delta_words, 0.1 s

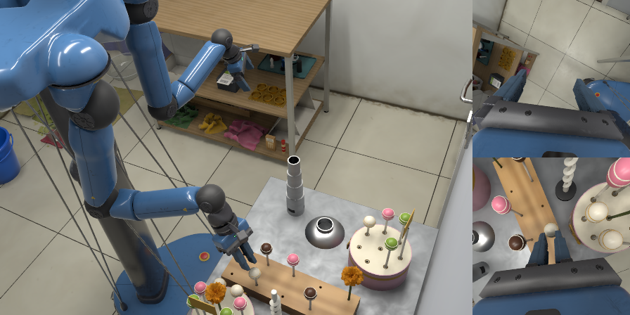R -98 1146 706, 33 89 -31, -68 0 -73, 17. L -83 1127 1507, 32 93 20, -17 27 -95, 94. Base. Camera 1290, -8 72 69, 99 11 0

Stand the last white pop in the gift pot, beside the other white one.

R right 1 down 3 near 1 tipaway 0 L right 0 B500500500
